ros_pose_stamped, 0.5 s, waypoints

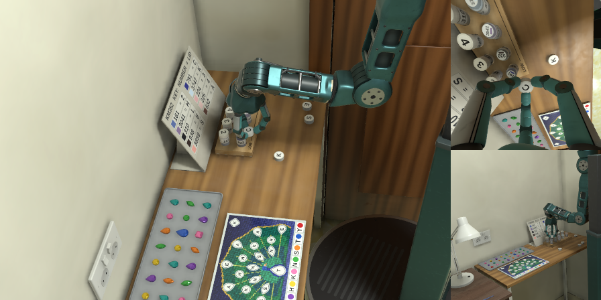R 406 116 102, -1 0 -100, -85 52 1, 22, tips 0 -19 152, 17 10 152, -17 10 152. Base. Camera -205 1067 1258, 40 -55 -74, -86 -51 -9
pose: {position: {x: 0.4060, y: 0.1165, z: 0.1023}, orientation: {x: 0.488, y: -0.873, z: -0.003, w: 0.002}}
gripper: {position: 0.0221}
thumb: {thumb_x: 0.0000, thumb_y: -0.0192, thumb_z: 0.1519}
index: {index_x: 0.0165, index_y: 0.0095, index_z: 0.1519}
middle: {middle_x: -0.0171, middle_y: 0.0099, middle_z: 0.1521}
base: {forward: 0.0000, left: 0.0000, turn_left: 0.000}

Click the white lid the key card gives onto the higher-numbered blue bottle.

pose: {position: {x: 0.4394, y: 0.1098, z: 0.1025}, orientation: {x: 0.498, y: -0.867, z: 0.000, w: -0.001}}
gripper: {position: 0.0074}
thumb: {thumb_x: 0.0000, thumb_y: -0.0092, thumb_z: 0.1476}
index: {index_x: 0.0041, index_y: 0.0022, index_z: 0.1454}
middle: {middle_x: -0.0049, middle_y: 0.0028, middle_z: 0.1458}
